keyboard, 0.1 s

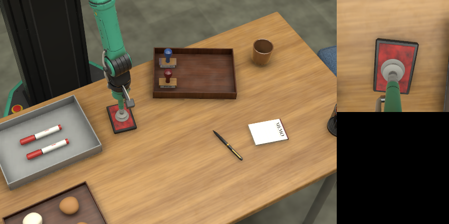R -115 1500 1049, 0 100 0, -88 0 -47, 40. Camera 2224, 2 81 58, 100 -2 0

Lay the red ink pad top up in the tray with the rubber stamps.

> x40
